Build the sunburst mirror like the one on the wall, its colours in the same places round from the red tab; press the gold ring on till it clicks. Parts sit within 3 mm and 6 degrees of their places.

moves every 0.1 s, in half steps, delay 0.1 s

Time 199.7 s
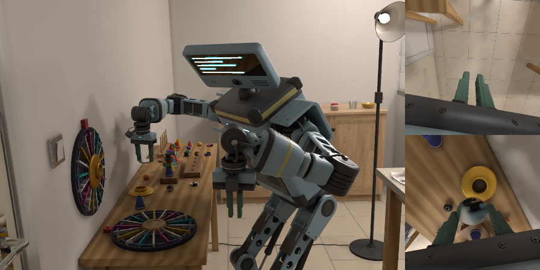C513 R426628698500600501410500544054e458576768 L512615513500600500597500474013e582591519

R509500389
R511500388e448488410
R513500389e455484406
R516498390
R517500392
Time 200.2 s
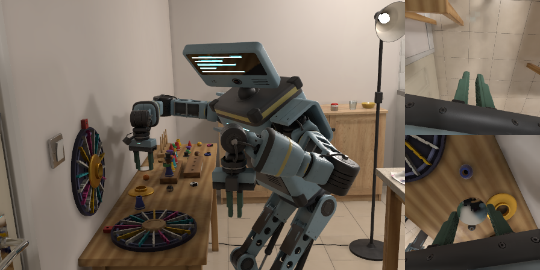C513 R429628668500600501410500544054e444573743 L512615513500600500597500474013e583590519

R519502393
R521500392
R523500391
R523500391e494492396
R520500390
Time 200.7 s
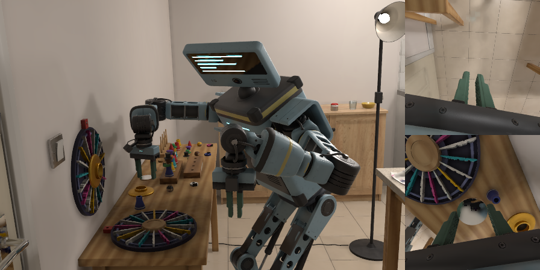C513 R435629639500600501410500544054e440572715 L512615513500600500597500474013e583591519

R521502392
R521504392
R521524397
R519546406
R515570426
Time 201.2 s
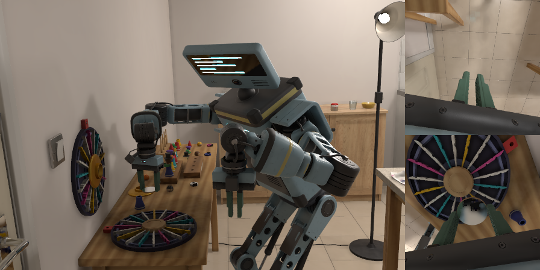C513 R441632613500600501410500544054e443574691 L512615513500600500597500474013e582591519

R509590449
R504590471
R501572488
R501544497
hold
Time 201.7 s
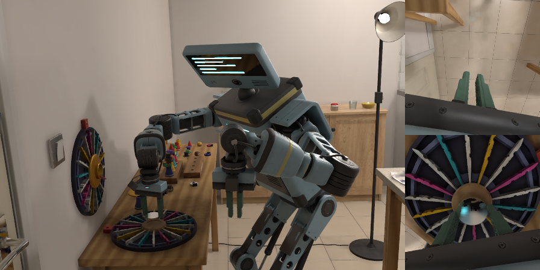C513 R443653602500600500410500544054e449587678 L512615513500600500597500474013e582591519

hold
hold
hold
R500508500
R500516500
R500520500
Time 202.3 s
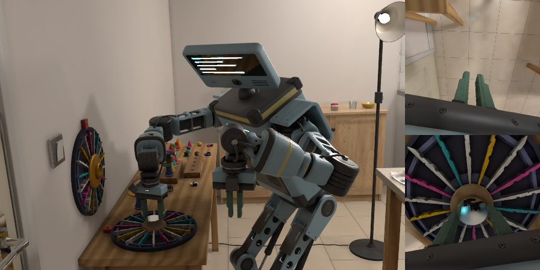C513 R443655603500600500410500544054e449588678 L512615513500600500597500474013e582591519

R500518500
R500514500
R500510500
R500506500
R500502500500500500513
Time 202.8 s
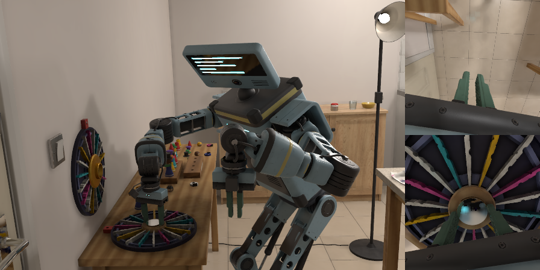C513 R443658602500600500410500544054e449589678 L512615513500600500597500474013e582591519

R500502500
hold
hold
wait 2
R499480503500500500505
R500456504
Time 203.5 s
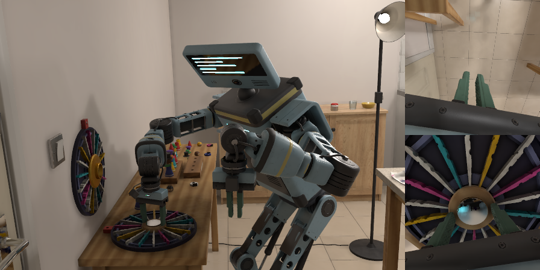C513 R443657603500600500410500544073e449589678 L512615513500600500597500474013e582591519

R502426517
R504412536
R505416560e474444566
R506436581
R508462599
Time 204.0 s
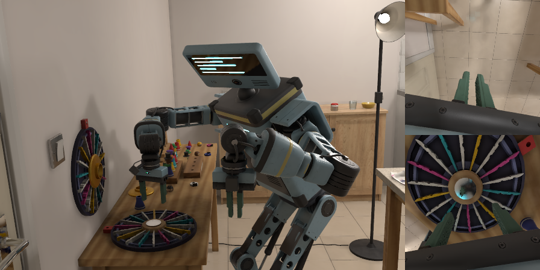C513 R444637615499600500410499543072e443576692 L512615513500600500597500474013e582591519

R507484607
R505494611
R501498613
R497502613
R489502612e509496611
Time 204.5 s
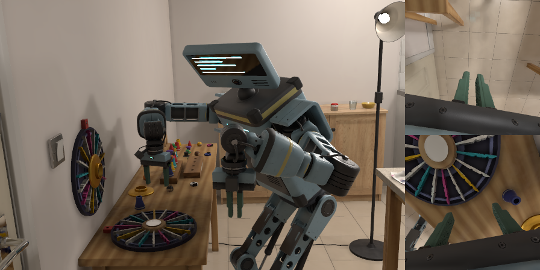C513 R444634644499600500410500544072e440575721 L512615513500600500597500474013e582591519

R480502610
R473502606
R466502605
R458500602
R450500599
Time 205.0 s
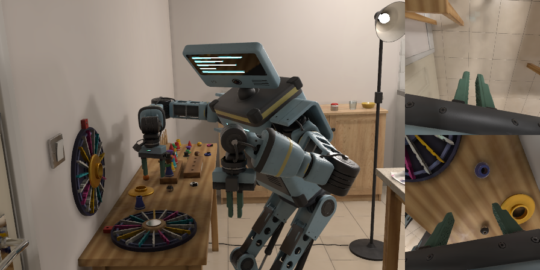C513 R436634673500600500410500543072e447576750 L512615513500600500597500474013e582591519

R446502595e538502575
R444508591e538504564
R445514584e533506551
R456520566
R473524544
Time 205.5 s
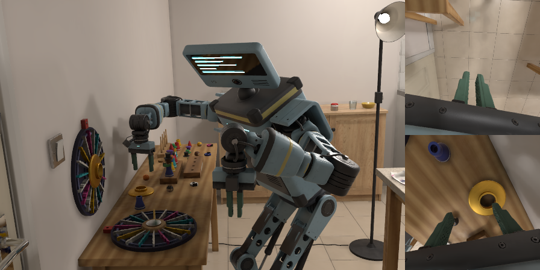C513 R422637696500600500410500543072e456577765 L512615513500600500597500474013e582591519

R481524529
R484524523500500500500
R489526519
R490530516
R492534511
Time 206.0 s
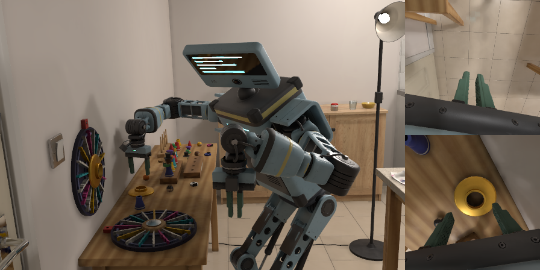C513 R418644703500600500410500543072e458580768 L512615513500600500597500474013e582591519

R495534507
R498532505
R499528503
R500516500
hold
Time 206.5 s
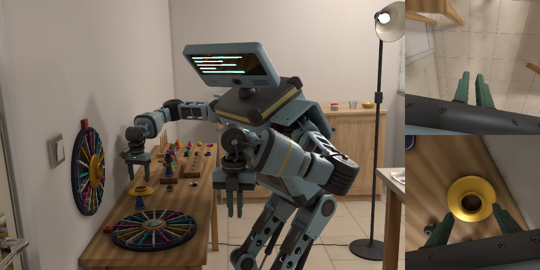C513 R418652704500600500410500543072e458582768 L512615513500600500597500474013e582591519

R500500500
R500500500
R500502500
R502516499
R504532500
R503538501
R500536500
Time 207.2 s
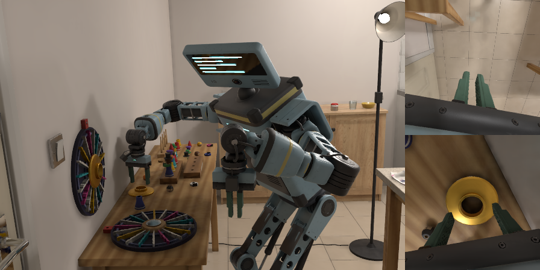C513 R418657704500600500410500543072e457584767 L512615513500600500597500474013e582591519

R502528499
R500520500
hold
R500506500
R500502500
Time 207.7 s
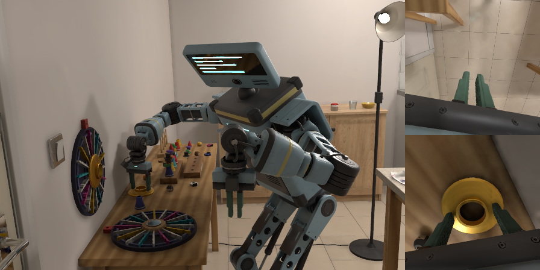C513 R418662704500600500410500543072e457586766 L512615513500600500597500474013e582591519

R500500500500500500460
R500498500500500500460
R500500500500500500460
R500500500500500500490
R500494500500500500490e502492504
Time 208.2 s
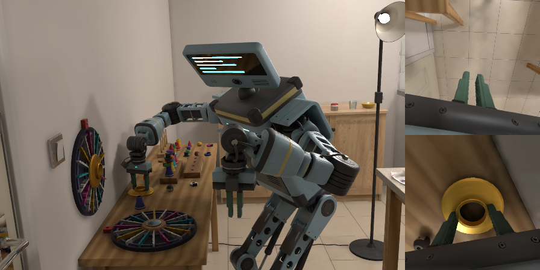C513 R418662704500600500410500543056e457586766 L512615513500600500597500474013e582591519

R500482500500500500490e503488505
R500472500e502488504
R500466500
R501464497
R501464493
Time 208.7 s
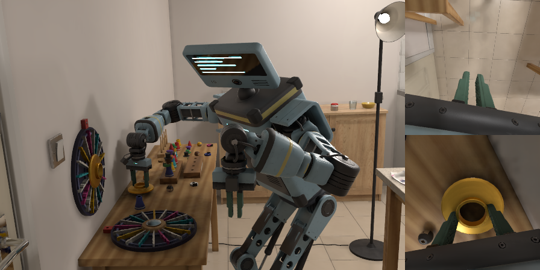C513 R418657704500600500410500543056e457583767 L512615513500600500597500474013e582591519

R502466490
R503466488
R504468485
R503470483
R504472480
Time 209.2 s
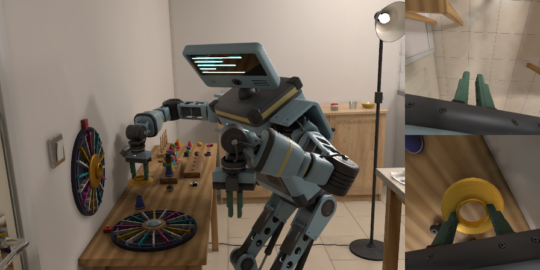C513 R419647701500600500410500543056e456581766 L512615513500600500597500474013e582591519

R507474477
R508476474
R507478472
R506480471
R506482471
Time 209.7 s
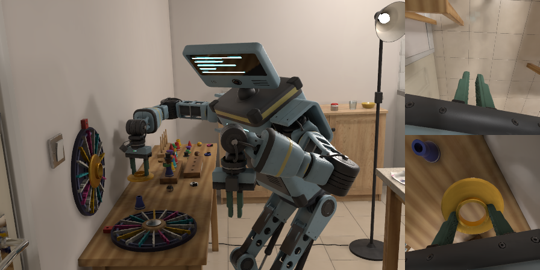C513 R420641695500600500410500543056e454579763 L512615513500600500597500474013e582591519

R508484470e488488479
R508486470e487486477
R508488461
R513488449
R517480430
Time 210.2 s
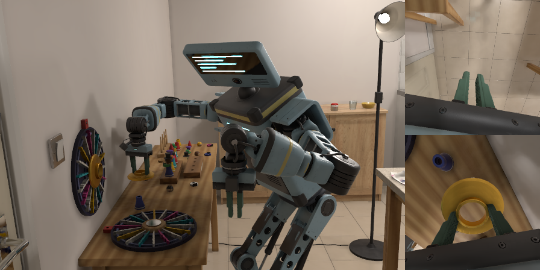C513 R423637685500600500410500543056e449577755 L512615513500600500597500474013e583590519

R521484410
R524488397e466490416
R525494395e471486412
R525496395
R525496395
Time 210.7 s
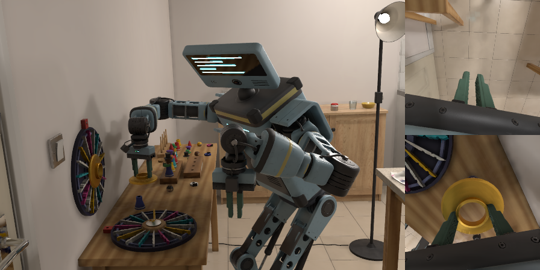C513 R429633659500600500410500543056e441574732 L512615513500600500597500474013e582591519

R526502397
R525502395
R525506395
R526510397
R526516397
